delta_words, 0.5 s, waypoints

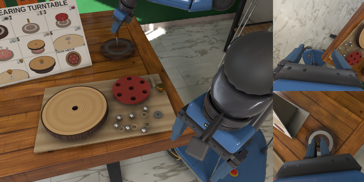R -102 468 880, -43 87 22, 44 0 90, 17. L 114 373 203, -13 99 2, -62 -10 78, 94. Base. Camera 584, -1 70 71, 100 1 0

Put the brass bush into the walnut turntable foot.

R down 8 away 1 close 6 L right 0 B500500500
